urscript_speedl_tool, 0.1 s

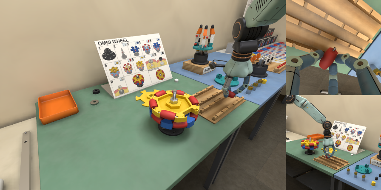R 375 297 518, 13 99 11, 83 -16 53, 22, tips 0 -31 149, 10 6 147, -12 6 148. Base. Camera 376, -1 51 86, 100 2 0

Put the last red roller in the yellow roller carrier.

speedl(in_tool([-0.126, -0.215, -0.107, 0.24, 0.32, 1.26]), a=5)
rq_move(242)
set_thumb([0.000, 0.000, 0.000])
set_index([0.000, 0.000, 0.000])
set_middle([0.000, 0.000, 0.000])
set_base([0.000, 0.000, 0.00])
